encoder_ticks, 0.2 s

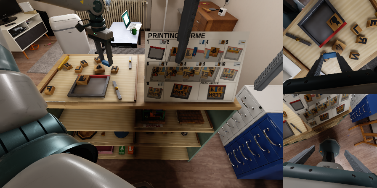R joints 127 11 -75 106 -49 98 -77, 359 43 333, 0 0 -100, 0 -100 0, 128. L joints -25 122 9 100 -63 67 14, 520 548 81, 1 0 -100, 1 100 0, 55. Torso joints 626. Base. Camera 121 47 471, 56 38 -73, 56 -83 0
3491,2168,1195,3251,1493,3164,1175,128,1758,3439,2154,3190,1328,2808,2209,55,626,0,0,2048

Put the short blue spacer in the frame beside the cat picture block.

3490,2169,1194,3252,1492,3164,1174,128,1910,3335,2095,3294,1238,2898,1946,51,626,0,0,2048
